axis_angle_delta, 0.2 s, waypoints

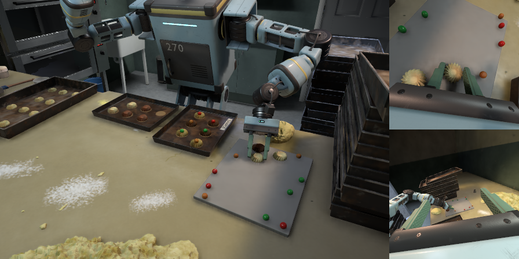R 470 -76 513, 27 96 -7, 96 -27 6, 110. L 525 489 30, 68 13 -72, 18 -98 -1, 38. Base. Camera 1246 623 546, -77 -39 -51, -44 90 -1

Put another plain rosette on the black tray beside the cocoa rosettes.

left position: 0.0 -0.1 1.1; gripper: 3.4
